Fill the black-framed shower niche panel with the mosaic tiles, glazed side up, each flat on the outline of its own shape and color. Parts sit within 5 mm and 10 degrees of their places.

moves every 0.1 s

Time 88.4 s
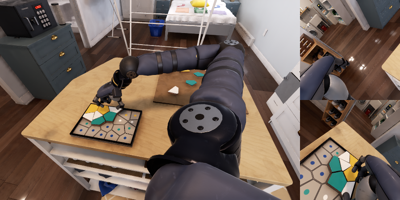C544 R458610349500600500401500517033t515513610i515580611m506544574r490540565l478539559e562555351 L377566299499600500587501450096t515512623i521394624m504394625r487393622l472396602e389548212 E439544

R507501504500502500500t500504500i501496499m500500499r499500500
R515501509500505500500t500501500i500499500m500500501r500500501
R525501514500509500500t500503500i500497500m500500499r500500499
R536501521500512500500t500505499i500495499m500500497r500500497l501501498e533490478
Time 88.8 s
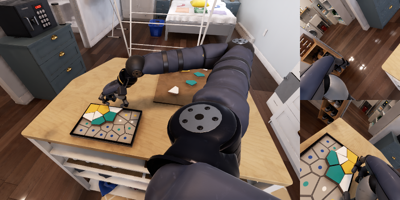C544 R465610353500600500403500524030t515516610i515578611m506544574r490540566l478539559e568552347 L377566299499600500587501450096t515512623i521394624m504394625r487393622l472396602e389548212 E439544

R545501527500515500500t500507499i501493498l501501497
R550500530500516500500m500500497r500500497
R552501531500517500500t501497497i500504498m500500503r500500502l500500502
R552500531501517500500r500500502l500499503
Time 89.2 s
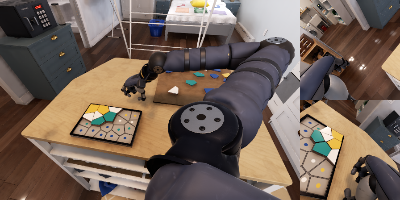C544 R486610365500600500411500546022t516521609i516573609m506544571r490540563l479540557e583546333 L377566299499600500587501450096t515512623i521394624m504394625r487393622l472396602e389548212 E439544

R552501530500517500500r500500502l500500502e525491467
R552501530500517499500r500500502l500500501e521494470
R551501531500517499500e516494474
R551501531500517500500e513493476
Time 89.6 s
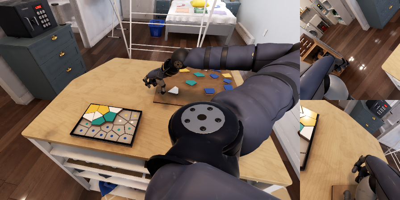C544 R508610378500600500426500567028t516517607i516577608m506544574r490540566l478539559e592543320 L377566299499600500587501450096t515512623i521394624m504394625r487393622l472396602e389548212 E439544

R552500531500517500500e511496479
R552500531500517499500e509497483
R551501531501517499500e506498487
R551501531501517500500
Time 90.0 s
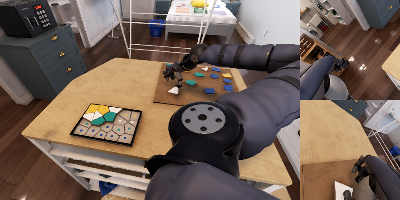C544 R531609391500600500445500584028t516517607i516577608m506544574r490540566l478539559e595542313 L377566299499600500587501450096t515512623i521394624m504394625r487393622l472396602e389548212 E439544

R551501531500517500500
R552500531500518499500
R552501530500517499500
R551501531501517500500
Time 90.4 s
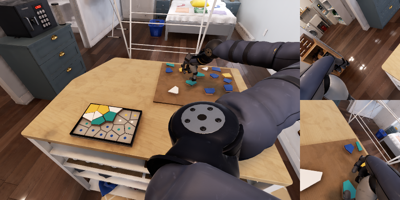C544 R554609404500600499468501595028t516517607i516577608m506544574r490540566l478539559e596541312 L377566299499600500587501450096t515512623i521394624m504394625r487393622l472396602e389548212 E439544

R551501531501517500500e498506507
R552501531500517499500
R551501531500517499500
R551501531501517499500
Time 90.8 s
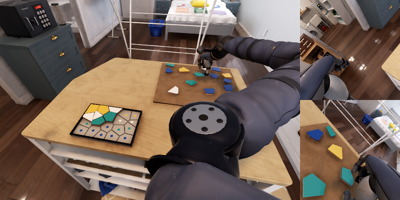C544 R577609417499600499493501600028t516517607i516577608m506544574r490540566l478539559e594545317 L377566299499600500587501450096t515512623i521394624m504394625r487393622l472396602e389548212 E439544

R551501531501517499500
R550501530500517499500
R548502529500516499500
R542503526501514499500
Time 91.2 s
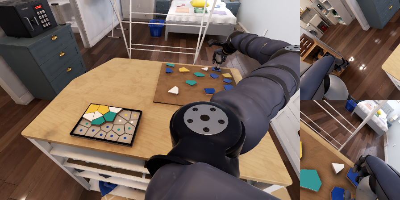C544 R599609429499600499518501598028t516517607i516577608m506544574r490540566l478539559e588549327 L377566299499600500587501450096t515512623i521394624m504394625r487393622l472396602e389548212 E439544

R533504521501511499500
R522505514500508499500
R512505508500505499500
R505503504
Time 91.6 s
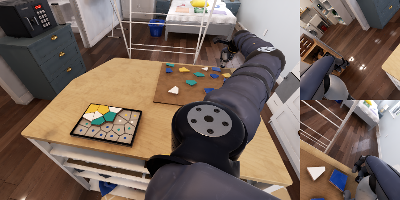C544 R610611435499600500531501595028t516517607i516577608m506544574r490540566l478539559e581554337 L377566299499600500587501450096t515512623i521394624m504394625r487393622l472396602e389548211 E439544

hold
hold
R492513506
R485523511
